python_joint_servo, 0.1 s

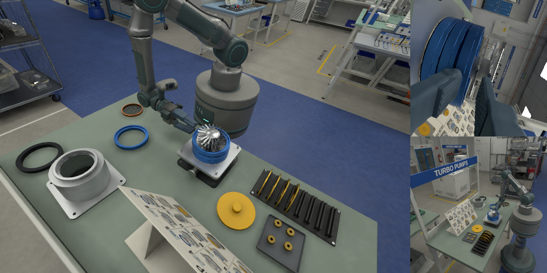R joints 15 54 126 63 85 -90, 355 142 154, -22 97 -9, -2 9 100, 22. Torso joints 241. Base. Camera 740 572 647, -53 -49 -69, -74 66 10
arm.servo_j([0.254, 0.946, 2.200, 1.091, 1.478, -1.574])
arm.gripper.move(0.022)
torso.move(0.241)
base.move(0.000, 0.000, 0.000)

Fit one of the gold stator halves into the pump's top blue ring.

arm.servo_j([0.242, 0.942, 2.207, 1.101, 1.476, -1.576])
